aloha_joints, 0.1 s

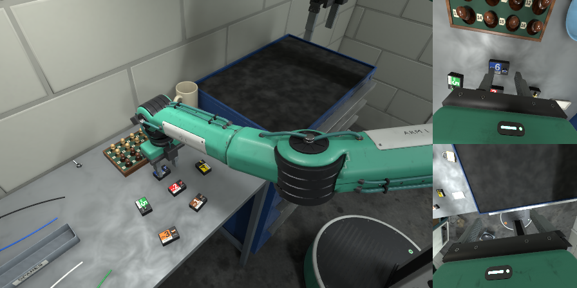R joints 101 1 -76 75 -83 106 -103, 568 108 1242, 0 0 -100, 0 -100 0, 110. L joints 80 51 -93 48 92 -78 -5, 697 588 928, -1 0 -100, -3 -100 0, 46. Torso joints 708. Camera 260 849 1545, 47 -51 -72, -72 -70 3
[1.391, 0.889, -1.622, 0.840, 1.614, -1.356, -0.082, 0.42, 1.759, 0.011, -1.329, 1.311, -1.448, 1.852, -1.802, 1.00, 0.708]

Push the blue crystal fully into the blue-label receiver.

[1.410, 0.901, -1.615, 0.860, 1.608, -1.379, -0.075, 0.55, 1.760, 0.013, -1.328, 1.315, -1.447, 1.852, -1.800, 1.00, 0.709]
